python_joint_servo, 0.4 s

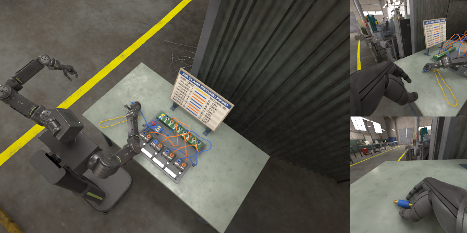R joints 39 2 -62 57 6 -27 94, 598 111 2, 14 68 -72, 98 -20 0, 14, tips 13 21 104, 13 58 105, 6 36 62, -8 33 56, -18 33 50. L joints 90 106 -86 104 133 -66 -12, 373 420 316, -15 -56 -82, -97 25 0, 14, tips 13 -20 104, 13 -58 105, 5 -37 62, -8 -34 55, -18 -33 50. Torso joints 846. Base. Camera 36 -566 1652, 38 19 -90, 62 -78 10
right.servo_j([0.679, 0.037, -1.088, 0.993, 0.109, -0.478, 1.641])
right.gripper.move(0.014)
right.move_thumb(0.013, 0.021, 0.104)
right.move_index(0.013, 0.058, 0.105)
right.move_middle(0.006, 0.036, 0.062)
right.move_ring(-0.008, 0.033, 0.056)
right.move_little(-0.018, 0.033, 0.050)
left.servo_j([1.572, 1.843, -1.504, 1.818, 2.314, -1.150, -0.210])
left.gripper.move(0.014)
left.move_thumb(0.013, -0.020, 0.104)
left.move_index(0.013, -0.058, 0.105)
left.move_middle(0.005, -0.037, 0.062)
left.move_ring(-0.008, -0.034, 0.055)
left.move_little(-0.018, -0.033, 0.050)
torso.move(0.846)
base.move(0.000, 0.000, 0.000)

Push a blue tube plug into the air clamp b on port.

right.servo_j([0.719, 0.057, -1.150, 0.967, 0.229, -0.423, 1.571])
right.move_thumb(0.013, 0.020, 0.104)
right.move_ring(-0.008, 0.034, 0.055)
left.move_thumb(0.013, -0.020, 0.105)
left.move_index(0.013, -0.057, 0.106)
left.move_middle(0.005, -0.036, 0.062)
